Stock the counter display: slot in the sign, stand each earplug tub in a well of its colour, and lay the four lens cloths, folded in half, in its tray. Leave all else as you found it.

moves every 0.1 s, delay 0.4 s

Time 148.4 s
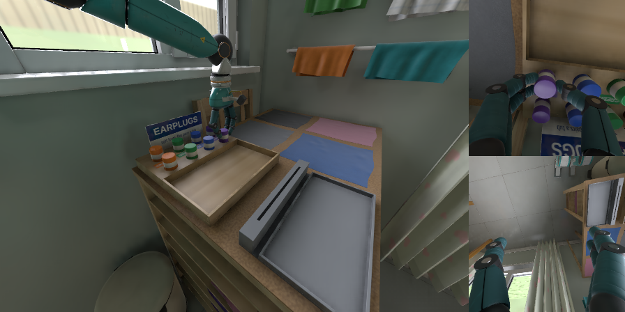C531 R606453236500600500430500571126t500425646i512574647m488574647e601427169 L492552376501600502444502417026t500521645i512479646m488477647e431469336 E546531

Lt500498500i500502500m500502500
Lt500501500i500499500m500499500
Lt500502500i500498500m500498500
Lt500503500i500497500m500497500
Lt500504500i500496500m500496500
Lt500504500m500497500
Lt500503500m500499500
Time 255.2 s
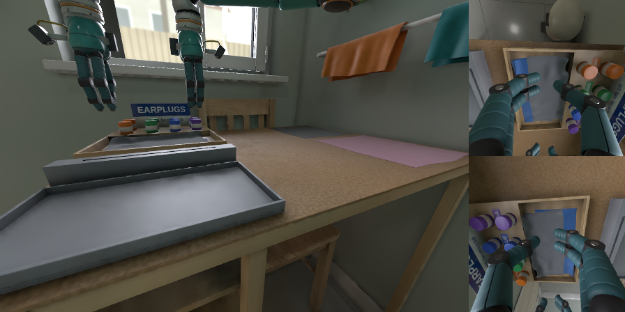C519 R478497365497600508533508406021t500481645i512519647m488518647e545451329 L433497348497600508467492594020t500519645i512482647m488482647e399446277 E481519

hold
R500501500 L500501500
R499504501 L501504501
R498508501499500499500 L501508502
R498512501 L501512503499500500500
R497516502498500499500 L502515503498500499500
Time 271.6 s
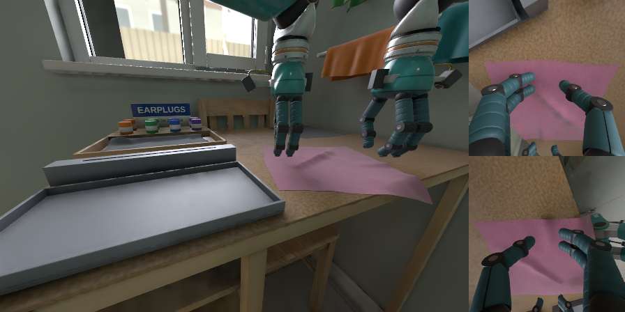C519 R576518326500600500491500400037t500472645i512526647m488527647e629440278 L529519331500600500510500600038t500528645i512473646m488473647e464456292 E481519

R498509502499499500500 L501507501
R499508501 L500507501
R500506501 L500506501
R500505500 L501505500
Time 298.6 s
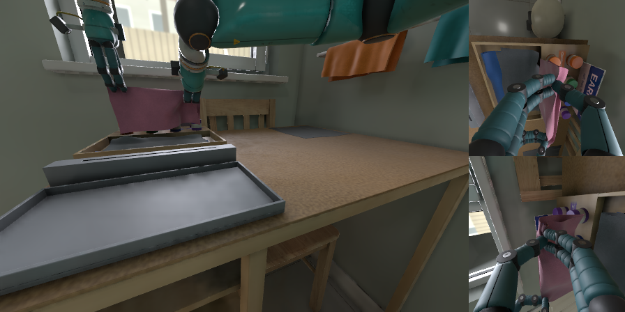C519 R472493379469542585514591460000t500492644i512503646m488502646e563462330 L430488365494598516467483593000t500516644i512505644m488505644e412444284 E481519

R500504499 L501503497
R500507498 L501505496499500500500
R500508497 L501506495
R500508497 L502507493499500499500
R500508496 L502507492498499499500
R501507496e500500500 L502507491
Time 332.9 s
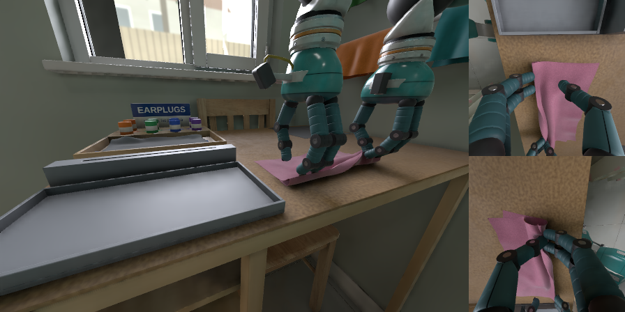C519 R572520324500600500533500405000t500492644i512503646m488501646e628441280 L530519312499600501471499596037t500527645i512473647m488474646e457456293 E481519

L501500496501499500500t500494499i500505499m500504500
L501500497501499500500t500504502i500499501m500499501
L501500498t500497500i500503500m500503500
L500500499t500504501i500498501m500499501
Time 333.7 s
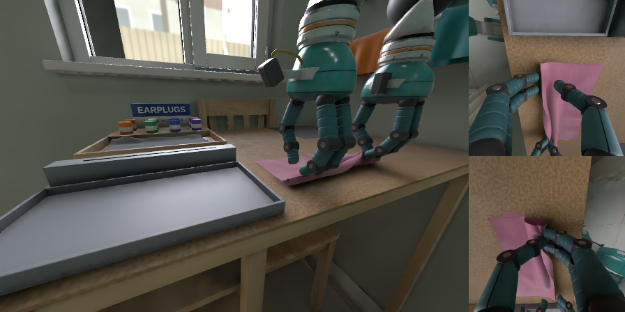C519 R572521324500600500533500405000t500492644i512503646m488501646e628441280 L531519309499600504469496595022t500519645i512480646m488480646e457454293 E481519

L500501500
L500503499
L500506499
L500508500
L500508500
L500508500
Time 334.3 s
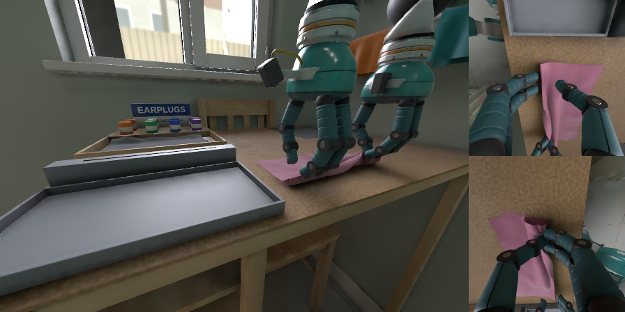C519 R572520324500600500533500405000t500492644i512503646m488501646e628441280 L530519309499600504469496595026t500522646i512479647m488479647e457454293 E481519

L500507500
L500506500
L500504500
L500503500
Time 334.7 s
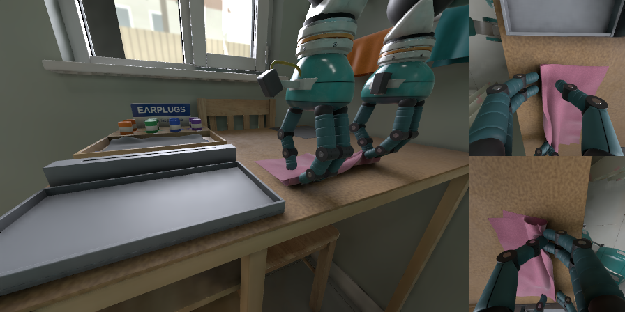C519 R572520324500600500533500405000t500492644i512503646m488501646e628441280 L530522308499600504469496595026t500522646i512479647m488479647e457456293 E481519

hold
L500503500501500501500i500499500
hold
hold
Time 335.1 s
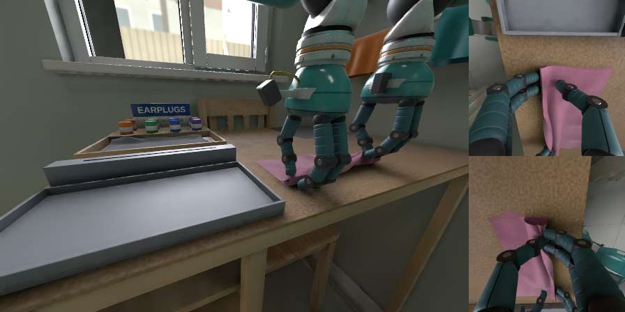C519 R572520324500600500533500405000t500492644i512503646m488501646e628441280 L530524308499600504469496595026t500522646i512479646m488479646e457457293 E481519

Li500498501m500498501
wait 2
Lm500497501
L500502501499500500500
L500502501498500499500i500497501
L500502501497500499500
L500502501496500499500
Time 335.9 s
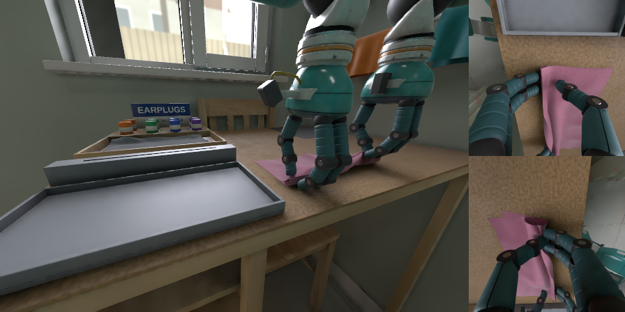C519 R572520324500600500533500405000t500492644i512503646m488501646e628441280 L530524308498600505469495595026t500522646i512479646m488480646e457457293 E481519

L500502500495500498500i500498501m500498501
L500503500496500498500i500501500m500501500
L500503500497500499500t500501500
hold
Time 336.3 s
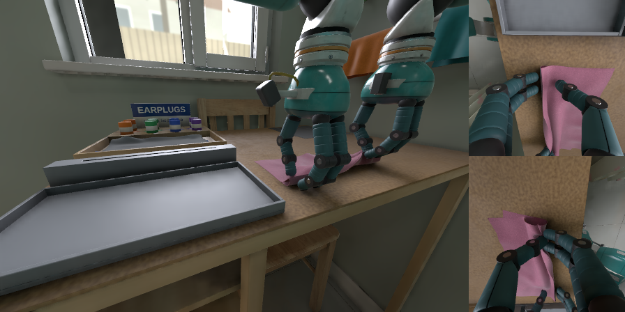C519 R572520324500600500533500405000t500492644i512503646m488501646e628441280 L530524309499600502469498595026t500522645i512478647m488478647e457458293 E481519

hold
L500503499499500500500t500502501
hold
hold
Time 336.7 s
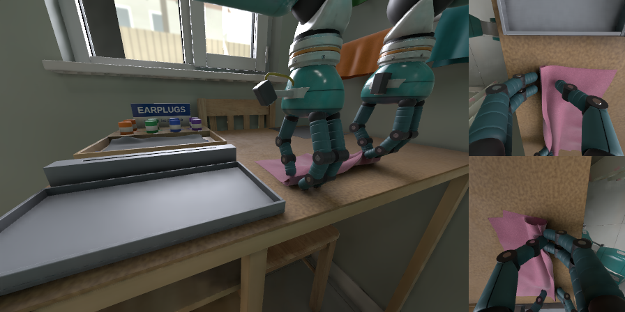C519 R572520324500600500533500405000t500492644i512503646m488501646e628441280 L530524309501600497469504595027t500522645i512477647m488478647e456459293 E481519

hold
hold
Lt500502502
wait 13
Lt500503501
Lt500503500
hold
hold
hold
hold
hold
hold
L500503501t500499501i500504499m500504499
L499503502t500497501i500506500m500506500
L499503503500500500500t500497501
L499503503t500496500i500505500m500505500
L499503503500500500500t500496501i500506500m500506500
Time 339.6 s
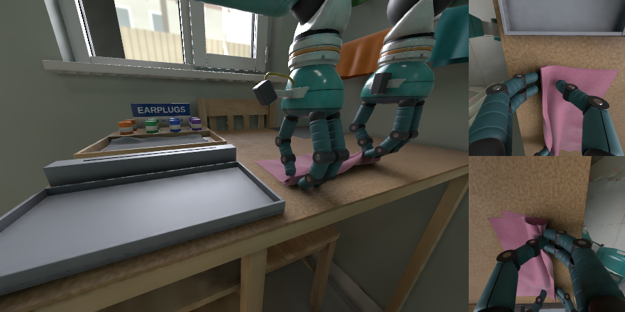C519 R572520324500600500533500405000t500492644i512503646m488501646e628441280 L530524309501600496469504595028t500523645i512478647m488478647e456459294 E481519

L499502503t500496501i500506500m500506500
L499502502500500501500t500497501i500506500m500506500
L499503502t500496500i500506499m500506499
L499503503501500500500t500495500i500507499m500506499
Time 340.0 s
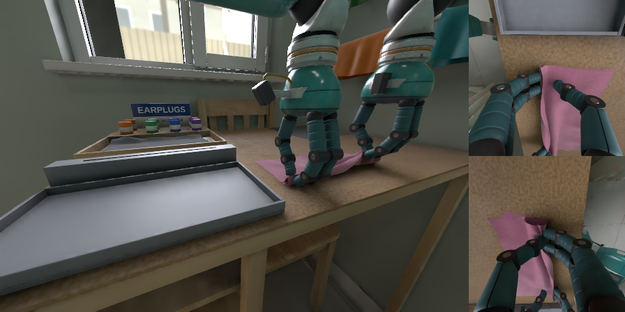C519 R572520324500600500533500405000t500492644i512503646m488501646e628441280 L530524310501600497469503595018t500518645i512483647m488483647e456459294 E481519

L499502503t500495500i500506499m500506499
L499502502i500506500m500506500
Lt500495500i500507499m500506500
Lt500499500i500508499m500507499
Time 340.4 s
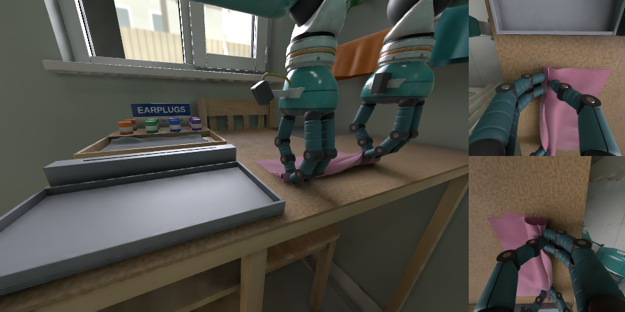C519 R572520324500600500533500405000t500492644i512503646m488501646e628441280 L530524311501600497469503595006t500513645i512489647m488490647e456459293 E481519

L499503501t500497499i500505498m500505498
Lt500492496i500509496m500508496
Lt500488495i500511495m500510495
Lt500487495i500511495
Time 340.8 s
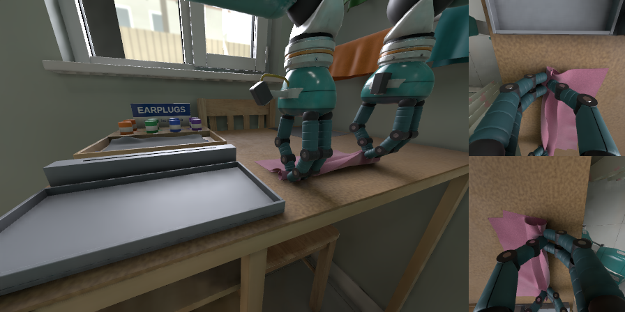C519 R572520324500600500533500405000t500492644i512503646m488501646e628441280 L530524312501600498469502595000t500510646i512492648m488493648e456459294 E481519

Lt500488495m500510496
hold
hold
Lt500483491i500515492m500513493
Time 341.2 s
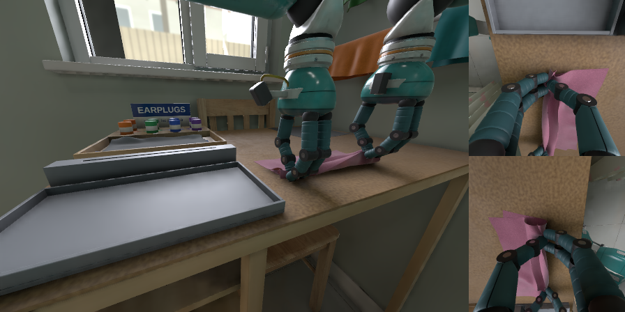C519 R572520324500600500533500405000t500492644i512503646m488501646e628441280 L529524312501600498469502595000t500509645i512494648m488496647e456459294 E481519

Lt500481490i500517491m500516492
Li500518491
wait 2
R499498502 L499498502
R498494505500501500500 L498494505500501501500
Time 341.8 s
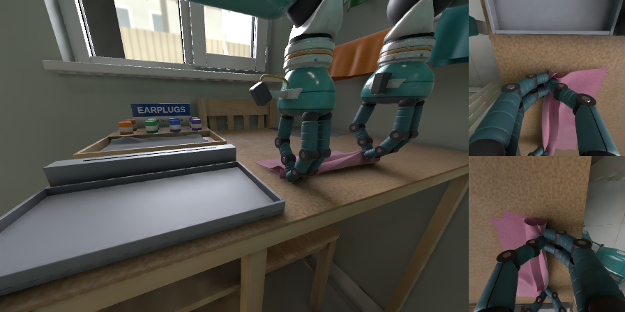C519 R572520324500600500533500405000t500492644i512503646m488501646e628441280 L529524312501600498469502595000t500508645i512495647m488497647e456459294 E481519

R498491507500502500500 L497488507
R497490509500502500500 L497484508501501500500t500481490
R496487510500502500500 L497480510501502500500i500515492
R496484511500503500500 L497478511501502500500
R496482512 L496477512
R495480513 L496477512
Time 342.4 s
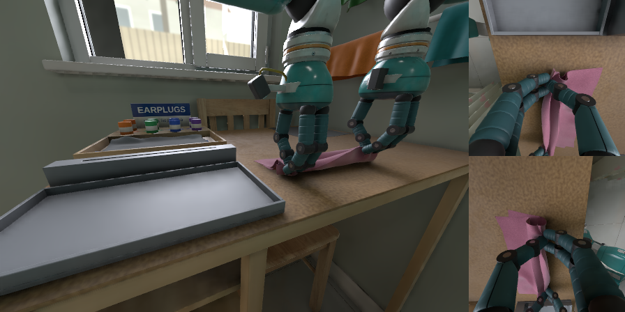C519 R571518325500600500531500405000t500492644i512503646m488501646e628441281 L529521313500600498470502595000t500507645i512497647m488497647e456458293 E481519

R496479513 L496478511t500482490
R496478513500499500500 L496478512
R495478512 L495478512500499500500
R494478511 L494478511
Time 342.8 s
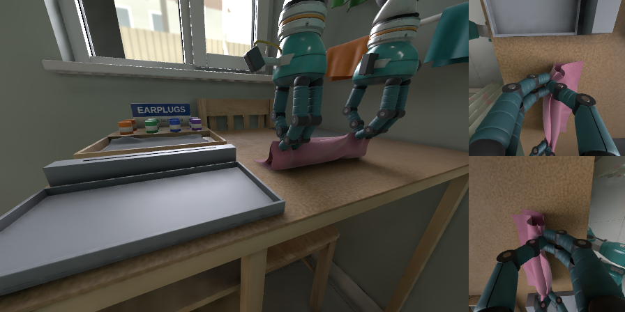C519 R570511331500600500528500404000t500492644i512503646m488501646e627442284 L527512318500600500472500596000t500507645i512497647m488497647e456453293 E481519

R491479511500499500500 L492478509500499501500
R488480510e490500515 L489479507
R485481508500498500500 L486482505501498500500
R482482506 L483483504
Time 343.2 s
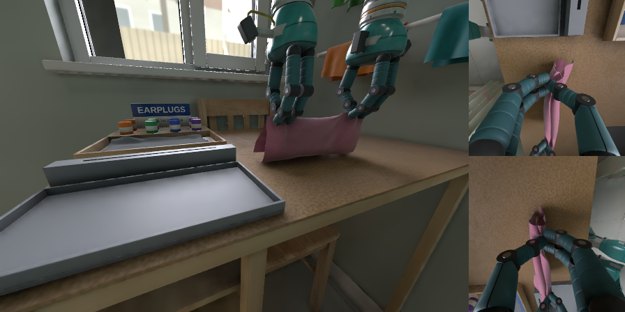C519 R568503336500600500529500404000t500492644i512503646m488501646e625443289 L526503323500600500472501596000t500507645i512497647m488497647e457448292 E481519

R480485504499498499500 L481485502500498500500
R479486503500498500500 L480486501499498500500
R477490501500499500500 L478490500
R476493499500499500500 L476493498500499500500
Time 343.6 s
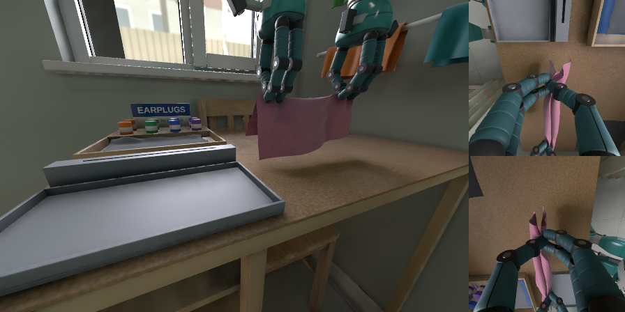C519 R563493341499600500531500405000t500492644i512503646m488501646e621443295 L521493327500600500469500595000t500507645i512497647m488497647e455443291 E481519

R475496498 L475496496
R474498497 L474499495
R474500496e484498513 L474500495
R475500495 L475500496
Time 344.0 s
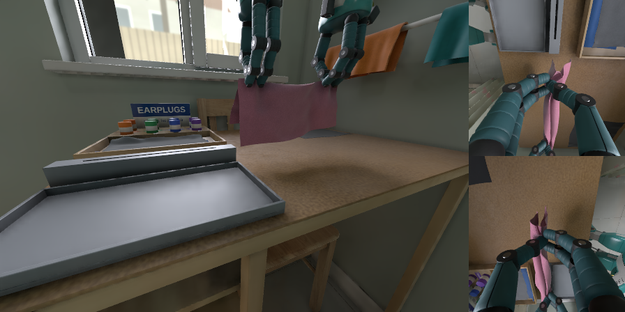C519 R549489340500600500535500406000t500492644i512503646m488501646e610446302 L508489325500600500465500594000t500507645i512497647m488497647e443442287 E481519

R475500495 L475500496
R474500495 L475500495
R474500496 L475500495
R474500496 L474500495
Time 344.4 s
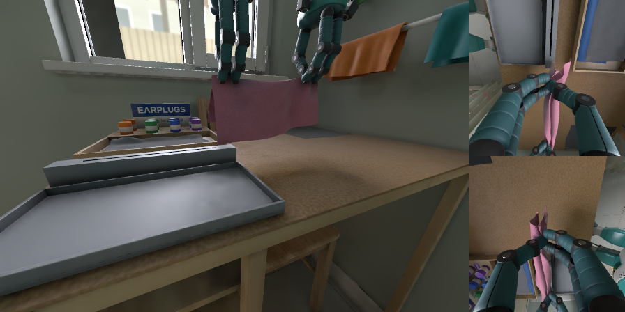C519 R542486341500600500533500406000t500492644i512503646m488501646e607444310 L501486326500600500466500594000t500507645i512497647m488497647e435440290 E481519

R475500495 L474500495499500501500
R475500495 L475500496
R475500495 L475500496
R475500496 L474501495
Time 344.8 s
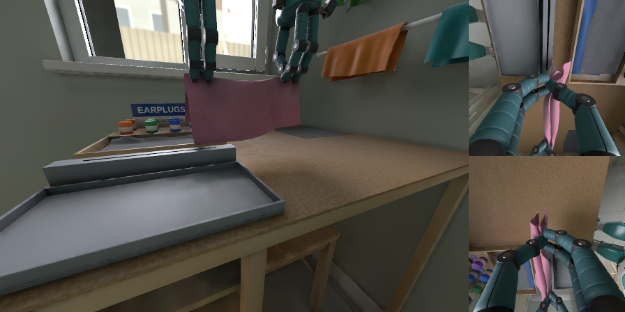C519 R532485340500600500533500406000t500492644i512503646m488501646e599444316 L491486324500600500466500594000t500507645i512497647m488497647e424440288 E481519

R474500496 L474501495
R474500495 L475500495
R475500495e478497506 L475500496
R475500495e478496505 L475500496e480498486
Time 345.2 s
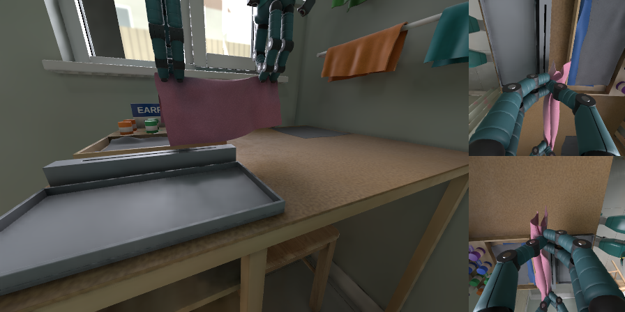C519 R521485338500600500533500406000t500492644i512503646m488501646e589444321 L479486323500600500466500594000t500507645i512497647m488497647e414441284 E481519

R474500495 L475500495
R475500496 L475499495
R476500496 L475500496
R477500496 L477500496
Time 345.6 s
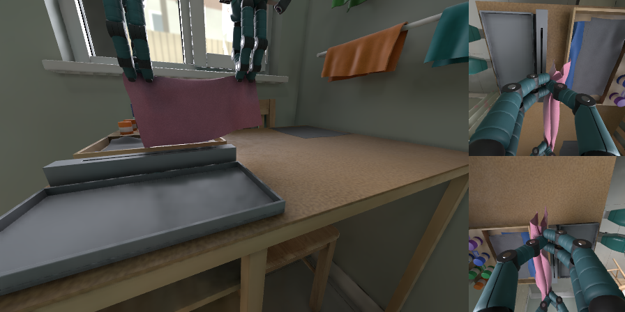C519 R504487333500600500535500406000t500492644i512503646m488501646e575446323 L462488318500600499465500594000t500507645i512497647m488497647e401444275 E481519

R480500496 L481500496
R484500497 L484500497
R488500498 L488500498
R492500499 L492500499
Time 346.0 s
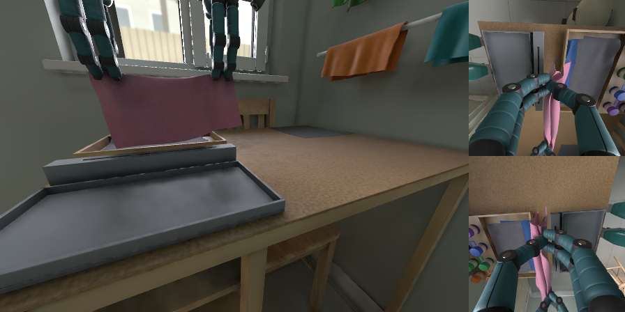C519 R497485334500600500533500406000t500492644i512503646m488501646e569443327 L455485319500600499467500594000t500507645i512497647m488497647e397441274 E481519

R496500500 L496500499
hold
L500500500
hold
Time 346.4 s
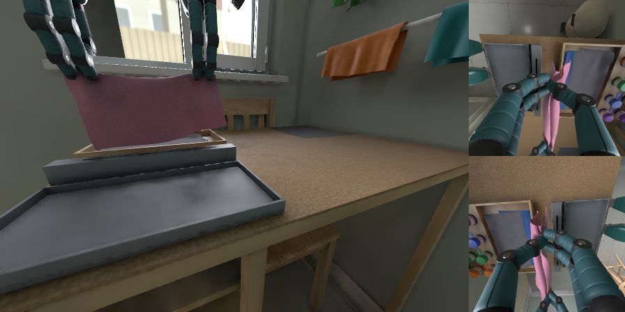C519 R489485333500600500533500406000t500492644i512503646m488501646e561443328 L448486318500600499466500594000t500507645i512497647m488497647e392442270 E481519

hold
hold
hold
hold
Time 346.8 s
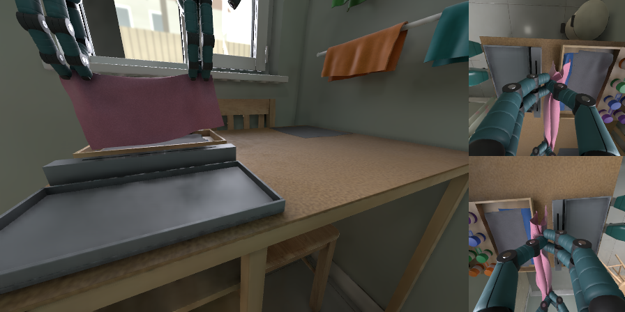C519 R488485333500600500533500406000t500492644i512503646m488501646e560443328 L447485318500600499466500594000t500507645i512497647m488497647e391442269 E481519

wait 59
R500501499 L501501498
R500503498 L501503496
R501504497 L502505494
R501505497 L503507492
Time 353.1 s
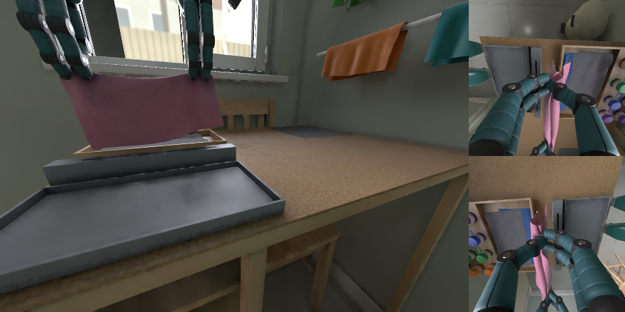C519 R488485333500600500533500406000t500492644i512503646m488501646e560443328 L447485318500600499466500594000t500507645i512497647m488497647e391442269 E481519

R501507497 L503508492
R500509497 L502510492501500500500
R500512498 L501512495
R500514498501500501500 L500514498501500500500
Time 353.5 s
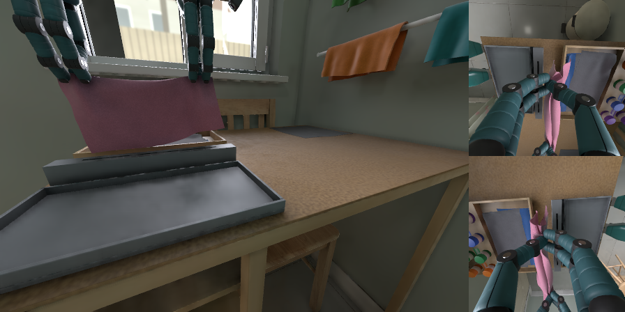C519 R489487332500600500534500406000t500492644i512503646m488501646e561443328 L448487316500600499466500594000t500507645i512497647m488497647e391443269 E481519

R500515500502500501500 L500515499501500500500
R500514501 L500514500501500500500
R499513502501500501500 L499513503502500501500
R498511505502500501500 L498512506
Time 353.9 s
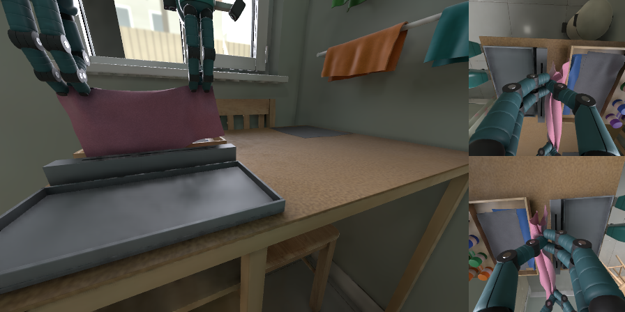C519 R489491331500600500533500406000t500492644i512503646m488501646e561445328 L448492313500600501466499594000t500507645i512497647m488497647e389444268 E481519

R497507509 L497508510501500500500
R496504512 L495504512501500500500
R495503512 L494503513
R495502512501500500500 L495503513501500501500
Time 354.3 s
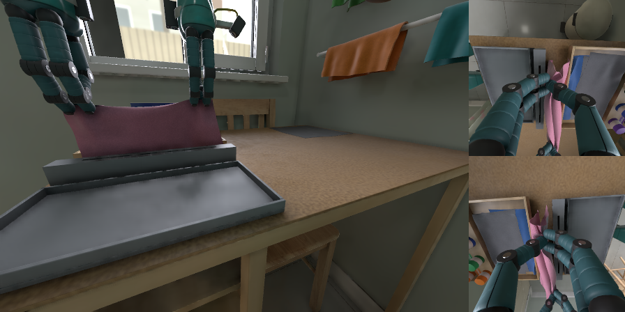C519 R488497332499600503534503406000t500492644i512503646m488501646e562448329 L448498314499600503466497594000t500507645i512497647m488497647e388447267 E481519

R495502513 L495503513
R496503513501500501500 L495503513501500500500
R496505512501500501500 L495504513502500500500
R495505512 L495505513
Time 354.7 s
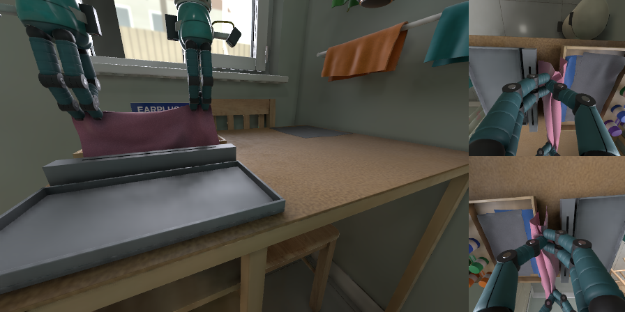C519 R487499336499600503534504406000t500492644i512503646m488501646e561450329 L446500319499600504466496594000t500507645i512497647m488497647e389449269 E481519

R495506512502500500500 L495506512501500501500
R495507512 L495506512502500501500
R496507512502500501500 L496506511
R496507512 L496507511502500500500
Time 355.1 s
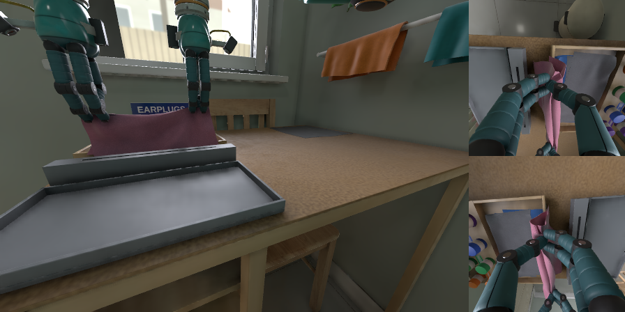C519 R485501342498600505533505406000t500492644i512503646m488501646e559451329 L444502325498600506467494594000t500507645i512497647m488497647e390450270 E481519

R496508511502500501500 L496508511502500501500e502501502
R496508511502500501500 L496508511502500501500e504500504
R496508511502500501500 L496507510502500501500
R496509511 L496507509502500501500
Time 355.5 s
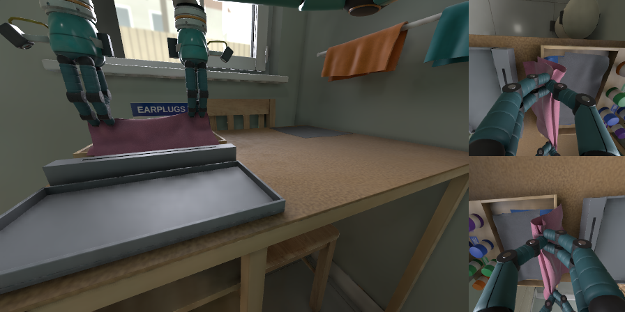C519 R483503347497600507533508406000t500492644i512503646m488501646e557452330 L442504330497600507467492594000t500507645i512497647m488497647e391452272 E481519

R496508510502500500500 L496506510
R496508509502500501500 L497507509502500500500
R497507508 L497506508
R498506507501500500500 L498505506
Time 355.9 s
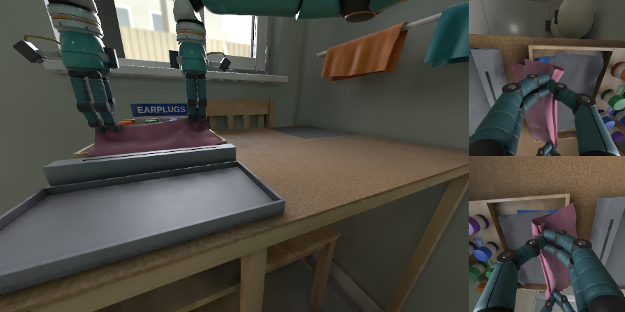C519 R481507353496599510533510406000t500492644i512503646m488501646e555454330 L440508335496599510467489594000t500507645i512497647m488497647e392453273 E481519

R498504505 L498503504501500501500
R498503503501500501500 L498502503
R499501502 L499501502
hold
